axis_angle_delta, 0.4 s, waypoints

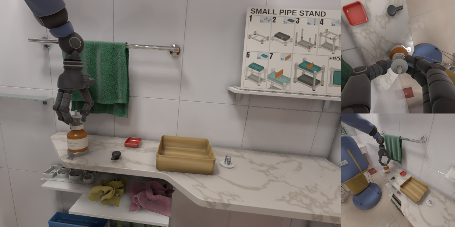R 477 240 138, 1 0 -100, -55 -84 -1, 28, tips 0 -25 175, 15 26 177, -15 26 177. Camera 702 -460 345, 17 95 -25, 98 -16 7

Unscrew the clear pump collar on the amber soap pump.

position: -0.3 0.1 0.1; rotation: 0.00 -0.01 1.00 47.4; gripper: 1.3; thumb: 0.0 2.9 -1.4; index: 0.0 -2.3 -0.8; middle: 0.0 -2.4 -0.9
